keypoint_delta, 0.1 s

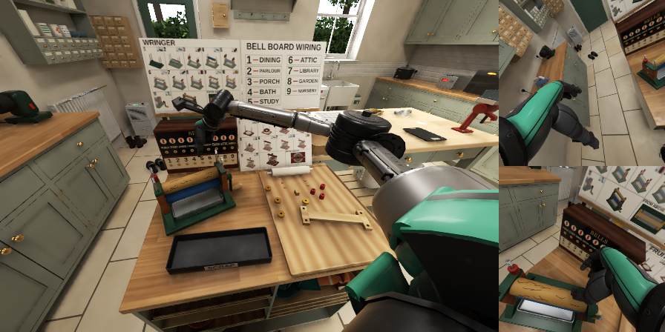R -183 312 524, -28 95 -12, -38 0 92, 26, tips 15 18 124, 15 75 125, 6 43 74, -10 40 66, -21 40 59. L -493 66 101, 0 100 0, 49 0 -87, 96, tips 15 12 123, 21 -106 124, 4 -106 125, -13 -107 122, -28 -104 102. Base. Head -29 35. Camera 571, 1 59 81, 100 -1 0

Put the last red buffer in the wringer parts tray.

R450501476508499493498499488t500500500i500500500m500500500r500500500l500500500 L500500500 B500500500
